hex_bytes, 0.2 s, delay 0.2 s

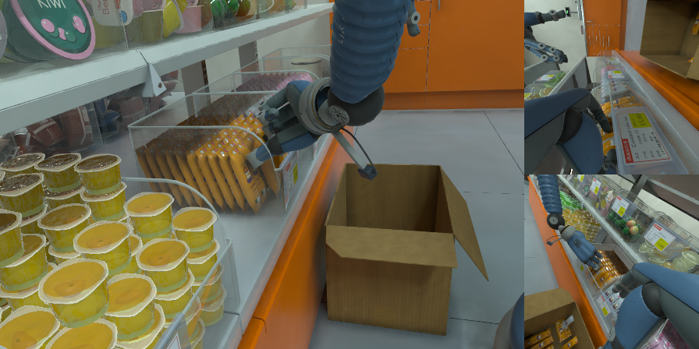R 287 101 1093, 0 100 0, -95 0 -31, 154, tips 26 -17 196, 37 167 198, 7 168 200, -22 168 194. L -34 285 841, -78 51 36, -32 17 -93, 25, tips 29 -40 176, 30 -111 178, 11 -70 120, -18 -64 106. Camera 395, -4 38 92, 100 9 0

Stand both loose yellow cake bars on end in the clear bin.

8008008008008008000008008008008008008008008008008008008008097F77F2800800800D72800800800800800800800800800800800800
